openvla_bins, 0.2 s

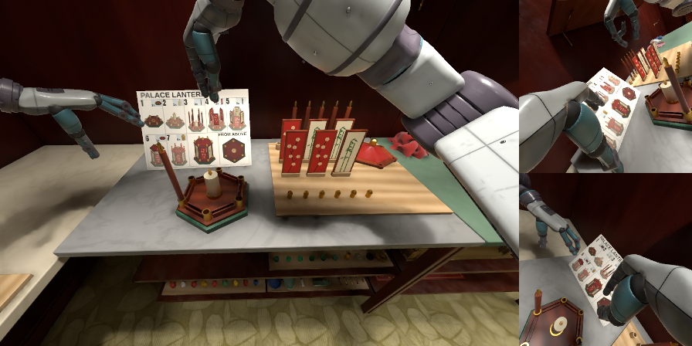R -121 -197 417, -3 78 63, -60 -52 61, 12, tips 21 35 153, 23 81 155, 8 54 92. L -408 -104 492, 24 57 79, -65 70 -31, 119, tips 22 14 152, 30 -130 154, 6 -130 154. Base. Head -1 39. Camera 433, 0 -78 -63

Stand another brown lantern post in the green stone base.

155 115 152 127 132 132 25 128 128 128 128 128 128 128 128 128 128 128 128 128 128 128 255 128 128 128 128 128 128 128 128 128 128 128 128 128 128
